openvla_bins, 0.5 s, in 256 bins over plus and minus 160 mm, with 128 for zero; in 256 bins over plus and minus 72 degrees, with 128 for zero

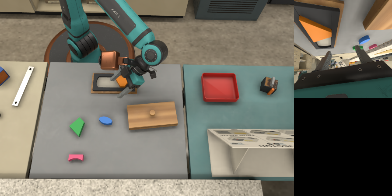R -123 -45 1102, -68 54 50, 39 84 -38, 74. Camera 1050, 3 -44 -90

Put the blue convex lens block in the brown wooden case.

102 192 99 131 99 69 172
